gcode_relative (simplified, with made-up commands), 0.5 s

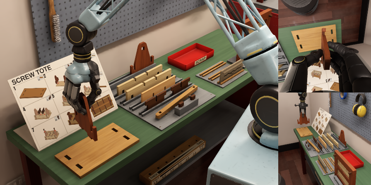R 725 34 204, -2 11 -99, 44 89 9, 6, tips 0 -15 176, 30 14 178, 0 14 178, -30 13 178. Camera -74 1000 1043, 43 -73 -54, -86 -50 0

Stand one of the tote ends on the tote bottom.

G91 G1 X5.3 Y73.6 Z-32.2 A-0.2 B0.0 C10.1 S0.0
